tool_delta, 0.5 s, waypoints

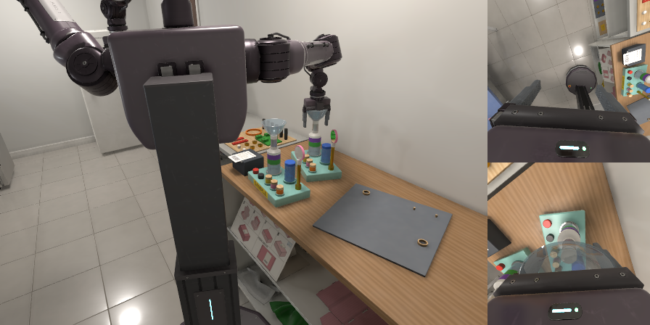R 317 463 1316, 0 100 1, 99 0 11, 94. L -456 157 1163, 0 100 0, 99 0 12, 110. Base. Camera 662, -2 44 90, 100 5 0

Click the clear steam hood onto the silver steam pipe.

R498500513501499499495 L504503500500500500500 B500500500
